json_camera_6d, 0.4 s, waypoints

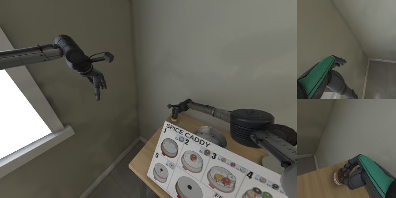R 218 136 819, -1 83 56, -4 -56 83, 14, tips 15 32 125, 24 61 126, 6 61 125, -10 40 66, -21 39 60. L -229 -34 481, 0 85 53, 15 52 -84, 96, tips 15 12 123, 21 -106 124, 4 -106 125, -13 -107 122, -28 -104 102. Base. Camera 1462, 0 -85 -53
{"right": {"position": [0.218, 0.136, 0.819], "rotation": [-0.999, 0.018, -0.039, -0.042, -0.563, 0.826], "gripper": 0.014, "thumb": [0.015, 0.032, 0.125], "index": [0.024, 0.061, 0.126], "middle": [0.006, 0.061, 0.125], "ring": [-0.010, 0.040, 0.066], "little": [-0.021, 0.039, 0.060]}, "left": {"position": [-0.229, -0.034, 0.481], "rotation": [0.989, -0.075, 0.126, 0.147, 0.520, -0.842], "gripper": 0.096, "thumb": [0.015, 0.012, 0.123], "index": [0.021, -0.106, 0.124], "middle": [0.004, -0.106, 0.125], "ring": [-0.013, -0.107, 0.122], "little": [-0.028, -0.104, 0.102]}, "base": [0.000, 0.000, 0.000]}

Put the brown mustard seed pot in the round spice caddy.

{"right": {"position": [0.218, 0.137, 0.819], "rotation": [-0.999, 0.018, -0.038, -0.042, -0.563, 0.825], "gripper": 0.000, "thumb": [0.015, 0.036, 0.124], "index": [0.024, 0.051, 0.126], "middle": [0.006, 0.058, 0.125], "ring": [-0.010, 0.040, 0.066], "little": [-0.021, 0.039, 0.060]}, "left": {"position": [-0.229, -0.034, 0.481], "rotation": [0.989, -0.075, 0.126, 0.146, 0.520, -0.842], "gripper": 0.096, "thumb": [0.015, 0.012, 0.123], "index": [0.021, -0.106, 0.124], "middle": [0.004, -0.106, 0.125], "ring": [-0.013, -0.107, 0.122], "little": [-0.028, -0.104, 0.102]}, "base": [0.000, 0.000, 0.000]}
